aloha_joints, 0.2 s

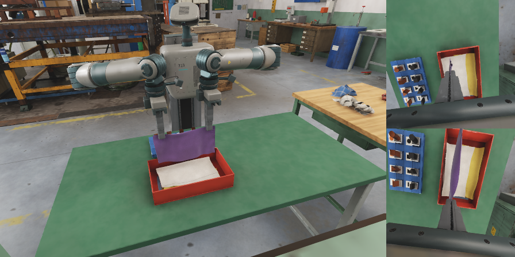R joints 102 43 -87 97 -80 100 -35, 618 -258 220, 0 0 -100, 100 0 0, 2. L joints 103 5 -88 78 102 -96 -16, 618 -67 222, 0 1 -100, 100 0 0, 2. Torso joints 630. Base. Camera 1317 -317 653, -83 22 -51, 27 96 -3
[1.796, 0.089, -1.531, 1.359, 1.777, -1.680, -0.288, 0.02, 1.780, 0.752, -1.513, 1.692, -1.392, 1.748, -0.610, 0.02, 0.630, 0.000, 0.000, 0.000]

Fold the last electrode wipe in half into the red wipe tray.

[1.761, 0.082, -1.545, 1.370, 1.746, -1.650, -0.275, 0.01, 1.746, 0.769, -1.525, 1.710, -1.424, 1.720, -0.610, 0.01, 0.630, 0.000, 0.000, -0.001]
